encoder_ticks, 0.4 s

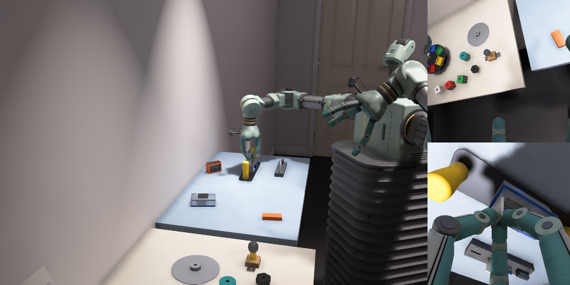R joints 83 67 -81 103 -128 111 -61, 461 -398 889, 2 3 -100, -48 -87 -4, 3, tips 0 -10 146, 7 6 145, -8 5 146. L joints 99 64 -45 140 -129 117 -72, 412 246 1177, 74 -23 -63, -31 -95 -2, 142, tips 0 82 147, 71 -41 147, -71 -41 147. Torso joints 305. Base. Camera 1034 1256 1483, -23 -93 -29, -97 24 -1
2993,2811,1124,3220,597,3306,1352,3,0,-10,146,7,6,145,-8,5,146,3179,2778,1536,3641,577,3377,1227,142,0,82,147,71,-41,147,-71,-41,147,305,0,0,2048

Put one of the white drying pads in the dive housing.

2972,2811,1125,3218,596,3282,1361,0,0,-6,145,4,3,144,-5,2,144,3179,2778,1536,3641,577,3378,1227,142,0,82,147,71,-41,147,-71,-41,147,305,0,0,2048
